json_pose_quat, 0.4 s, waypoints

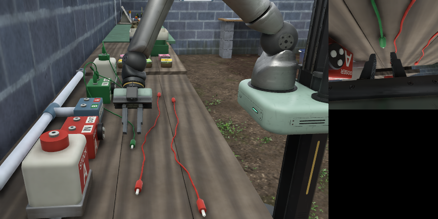R 530 192 50, 5 70 -71, -100 7 0, 28. Base. Camera 507 926 397, -9 -93 -37, -100 9 0
{"arm": {"position": [0.530, 0.192, 0.050], "rotation": [0.279, -0.632, 0.675, 0.260], "gripper": 0.028}, "base": [0.000, 0.000, 0.000]}

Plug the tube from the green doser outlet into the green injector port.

{"arm": {"position": [0.529, 0.195, 0.016], "rotation": [0.277, -0.634, 0.673, 0.260]}, "base": [0.000, -0.001, 0.000]}
